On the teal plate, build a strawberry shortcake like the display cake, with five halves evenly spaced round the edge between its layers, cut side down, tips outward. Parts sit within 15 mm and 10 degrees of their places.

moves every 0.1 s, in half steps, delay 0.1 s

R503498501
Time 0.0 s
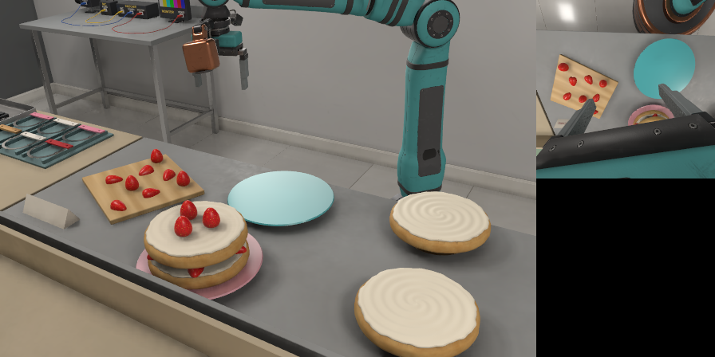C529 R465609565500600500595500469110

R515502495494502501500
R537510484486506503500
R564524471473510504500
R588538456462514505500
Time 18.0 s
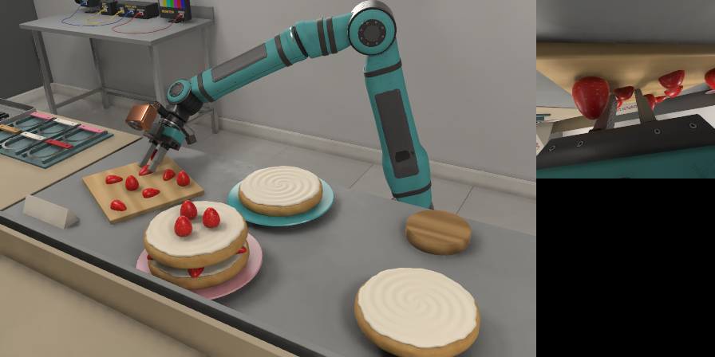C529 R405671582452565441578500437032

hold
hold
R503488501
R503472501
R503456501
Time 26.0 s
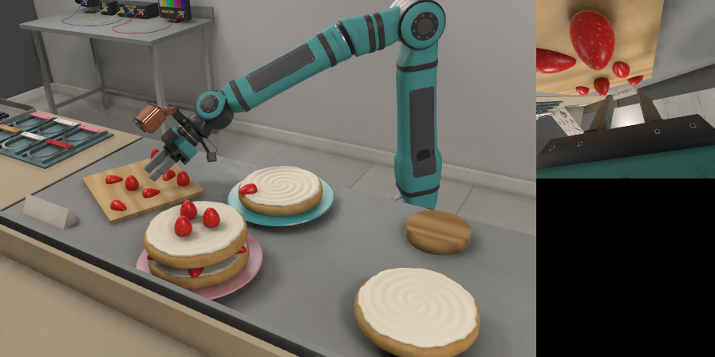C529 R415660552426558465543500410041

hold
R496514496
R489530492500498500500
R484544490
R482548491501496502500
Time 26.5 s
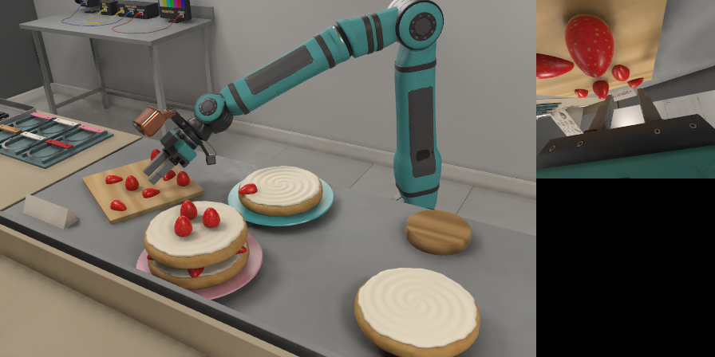C529 R413664551426558465543500410041

R488544495
R495540498
R500526500500500500500
hold
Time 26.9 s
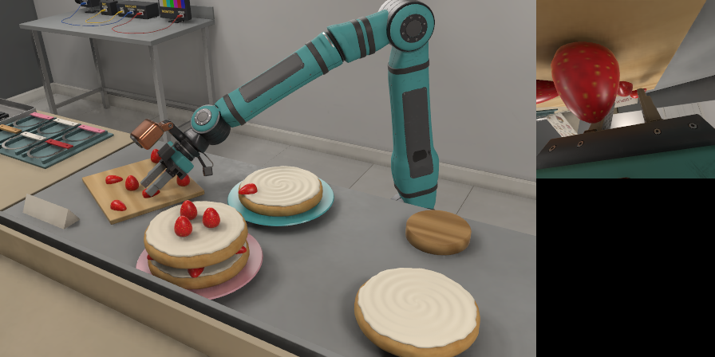C529 R412670550426557464544500410041

hold
R501498502
hold
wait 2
R503498501500500500497
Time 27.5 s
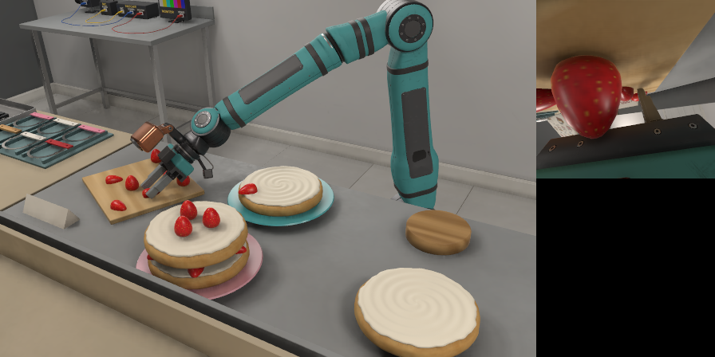C529 R411671550427558464544500410041

R503498501500500500496
hold
R503496501500500500497
hold
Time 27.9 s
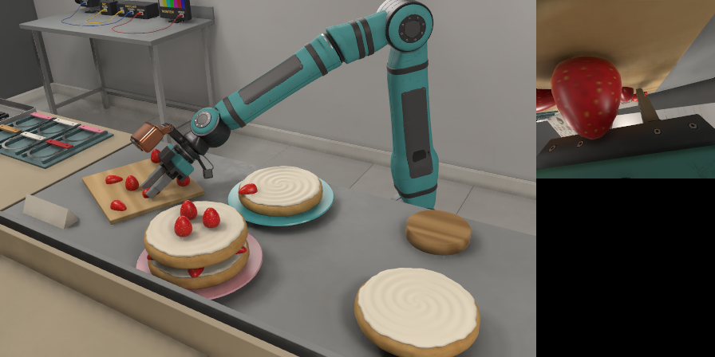C529 R411671550427558464544500410034

R503496501498500501497
hold
R501498502500500500497
hold
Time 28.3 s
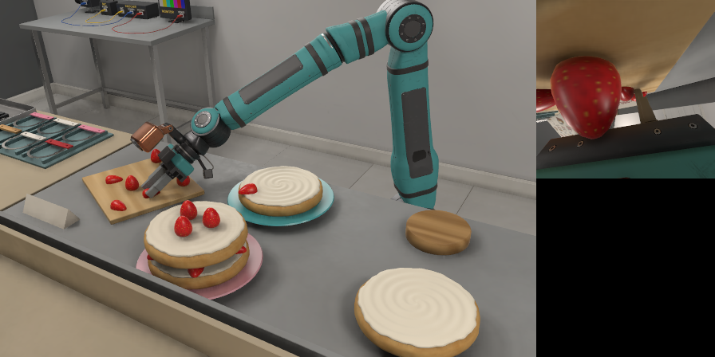C529 R412671550427557464544500410032

hold
R503494501
R503480501
R503462501
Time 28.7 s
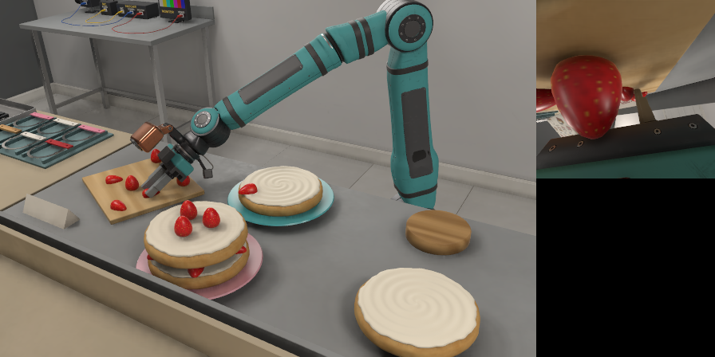C529 R411671550427558464544500410031

R503452501
R503452501
R503464501
hold
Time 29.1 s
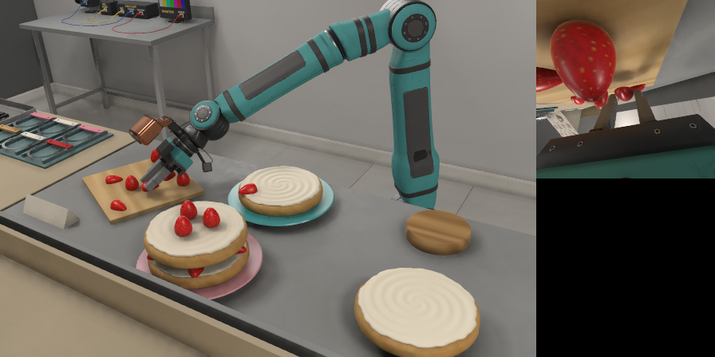C529 R411665550427558464544500410031

hold
hold
hold
R526484503498496501500
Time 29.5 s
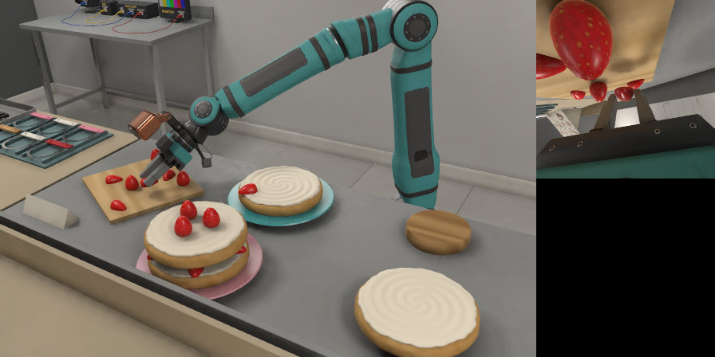C529 R411663550427558464544500410031

R553472503498492501500
R589462505498486501500
R616458505501482502500
R634462505500478500500
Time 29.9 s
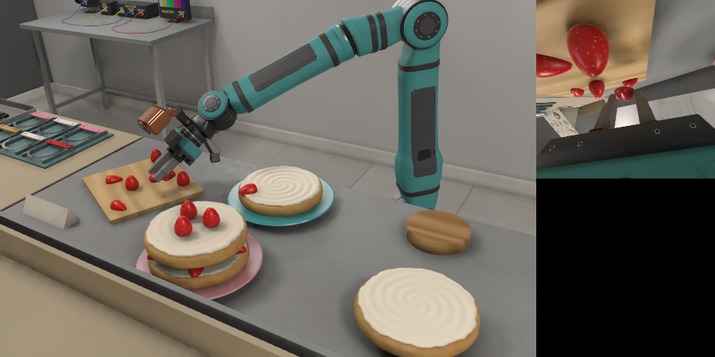C529 R422659550429557460549500413031

R641464506500476500500
R646470506500476500500
R646474506500476500500
R648476507500476500500
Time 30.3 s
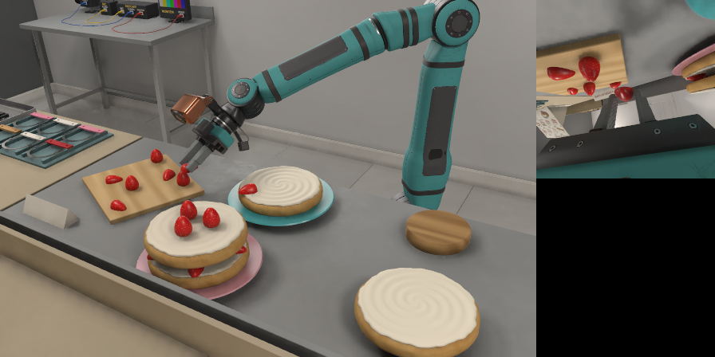C529 R444654551434557451560501420031

R648480507500476500500
R650484506501476497500
R650488506501474497500
R651492508501474497500
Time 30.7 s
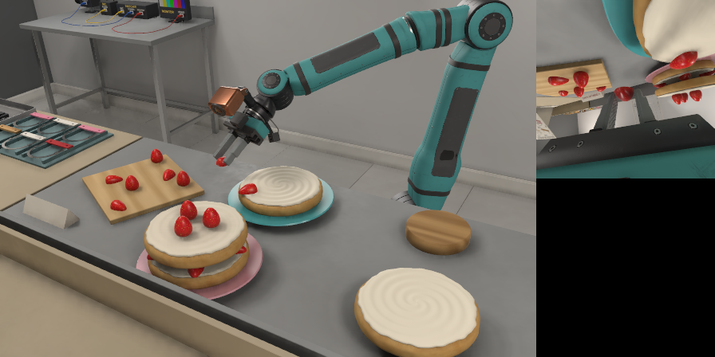C529 R467652551441557443570501428031

R651494508500474500500
R651500508500476500500
R648504507500476500500
R640518507499478498500
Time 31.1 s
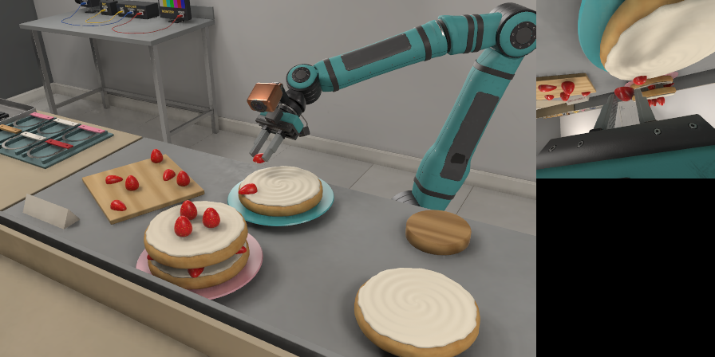C529 R490651552449557436578501438031

R622534507499480498500
R585548505501484497500
R549552505
R520540504
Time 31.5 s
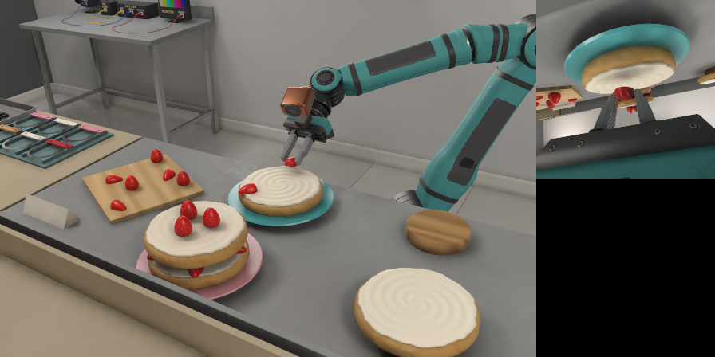C529 R506657553455557432584501445031

R505522502
R501508502500500500500
hold
hold
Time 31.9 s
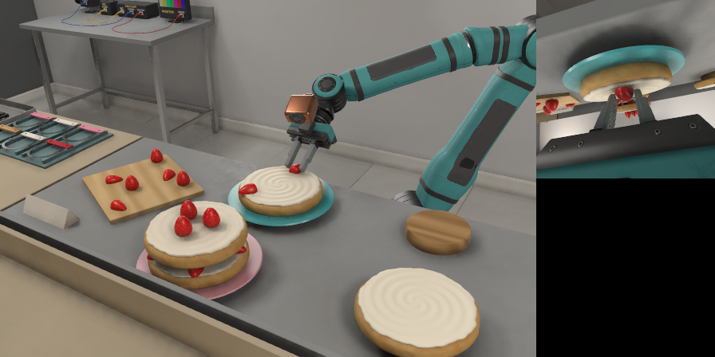C529 R507660553456558431584501446031

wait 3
R496500502
R495500503
hold
hold
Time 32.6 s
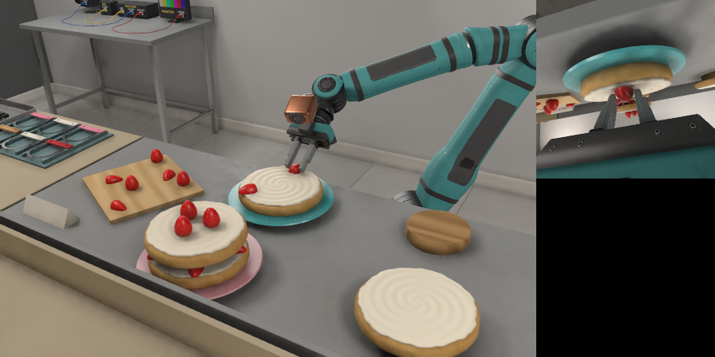C529 R507660553455558432584501446031

hold
hold
R501500502500500500510
hold
hold
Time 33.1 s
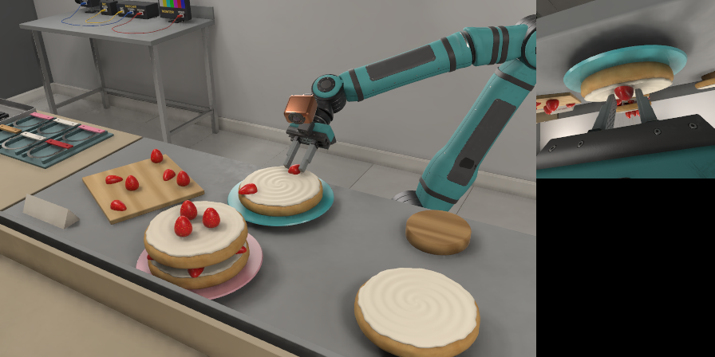C529 R507661553455558432584501446041

hold
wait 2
R489474505
R473454509
R438452519500504500500
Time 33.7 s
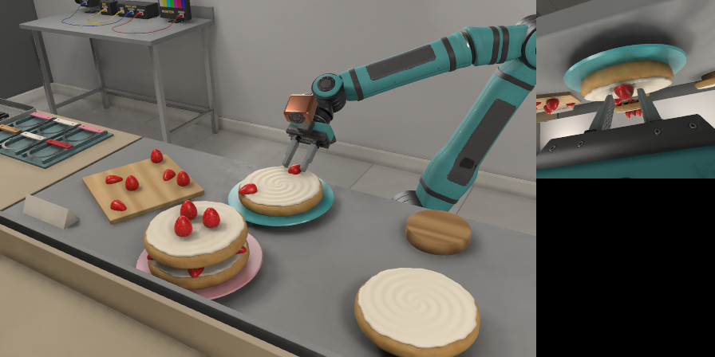C529 R505658553455558432584501446041

R405464529
R377482536499506498500
R364490541499506498500
R360496543498508501500
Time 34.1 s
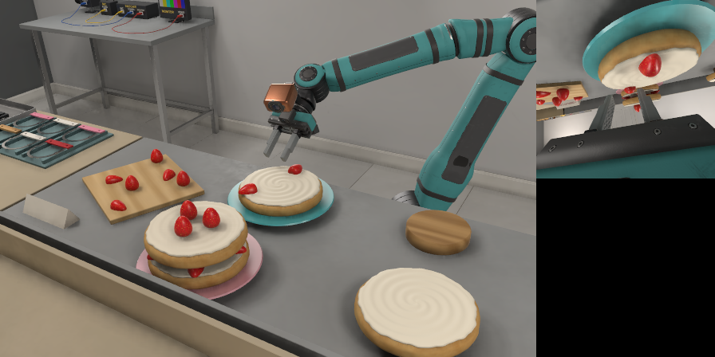C529 R489653558454558433583500444041

R360498543498508501500
R361500544500508500500
R360502543500508500500
R362502542500508500500
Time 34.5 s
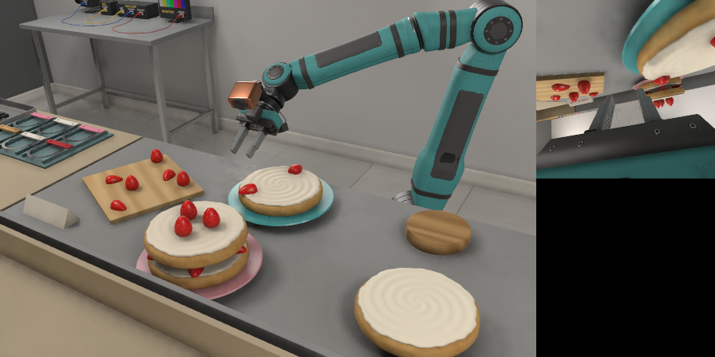C529 R467654564452558434580500441041

R363504543501508502500
R363506543501508502500
R363508543
R363510543498508501500
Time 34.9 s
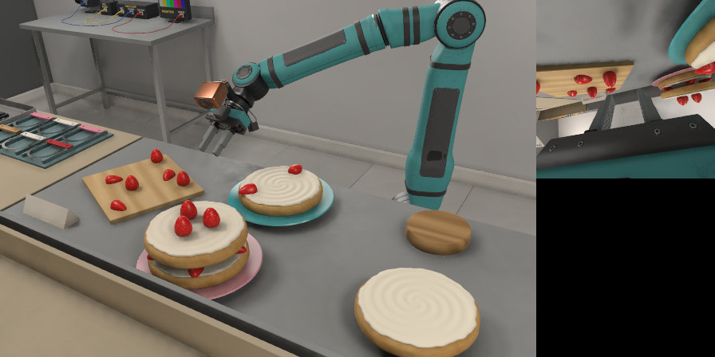C529 R446655571449558436578500438041

R368512541
R386520532498506501500
R410528520501506502500
R443524511501504502500
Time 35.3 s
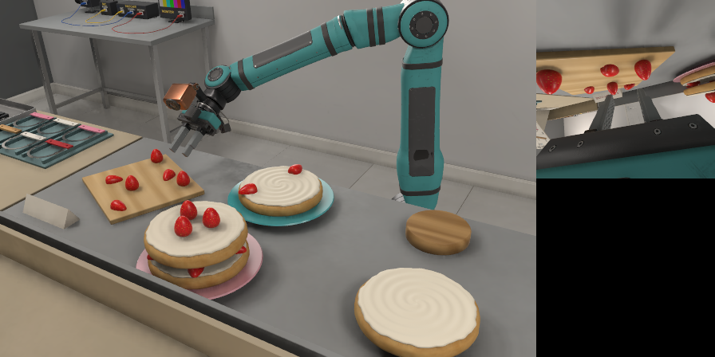C529 R427658576447558438576499435041

hold
R490504503
hold
hold
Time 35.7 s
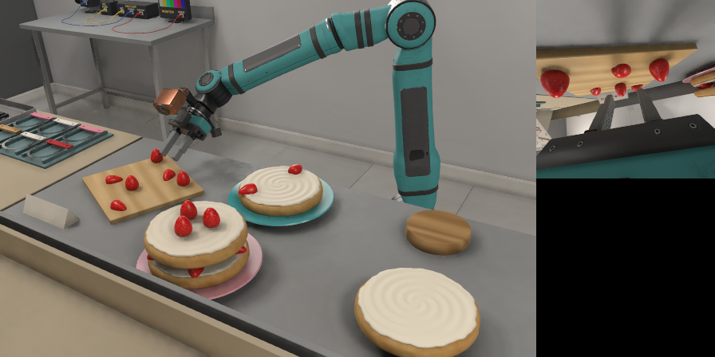C529 R423660577446558438575500434041

hold
hold
hold
hold
R504496500
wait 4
